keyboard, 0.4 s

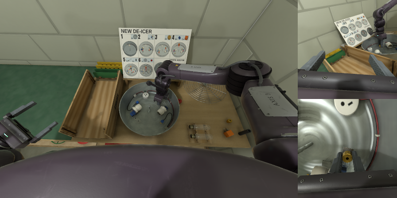R 74 652 369, 0 100 0, 44 0 90, 24. L -425 415 175, 60 7 80, 74 34 -58, 110. Base. Camera 682, 0 86 51, 100 0 0

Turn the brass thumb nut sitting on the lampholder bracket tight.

R> e47 x6
